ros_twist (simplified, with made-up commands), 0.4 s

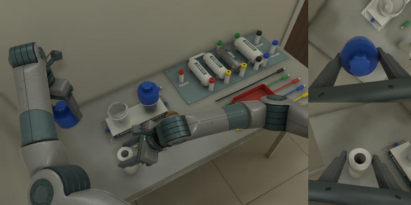R 559 370 116, 33 60 -73, 88 -48 -1, 64. L 727 502 229, 0 0 -100, -57 -82 0, 84. Base. Camera 167 351 893, 57 -16 -80, -39 -92 -9

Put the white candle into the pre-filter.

right_twist: {linear: {x: 0.001, y: -0.002, z: 0.001}, angular: {x: 0.00, y: 0.00, z: 0.00}}
right_gripper: {position: 0.043}
left_twist: {linear: {x: 0.000, y: 0.000, z: 0.000}, angular: {x: 0.00, y: 0.00, z: 0.00}}
left_gripper: {position: 0.074}
cmd_vel: {linear: {x: 0.000, y: 0.000}, angular: {z: 0.000}}
